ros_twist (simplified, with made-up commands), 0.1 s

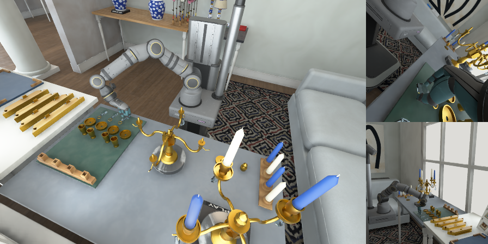R 374 -279 18, 0 0 -100, 5 100 0, 11, tips 13 23 105, 12 57 106, 6 36 57. Base. Camera 916 200 656, -69 -20 -70, -34 94 7

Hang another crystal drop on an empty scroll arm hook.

twist: {linear: {x: 0.117, y: 0.090, z: 0.167}, angular: {x: -0.02, y: -0.03, z: -0.57}}
gripper: {position: 0.000}
thumb: {thumb_x: 0.007, thumb_y: -0.024, thumb_z: 0.008}
index: {index_x: 0.000, index_y: 0.028, index_z: 0.012}
middle: {middle_x: 0.001, middle_y: 0.001, middle_z: -0.015}
cmd_vel: {linear: {x: 0.000, y: 0.000}, angular: {z: 0.00}}
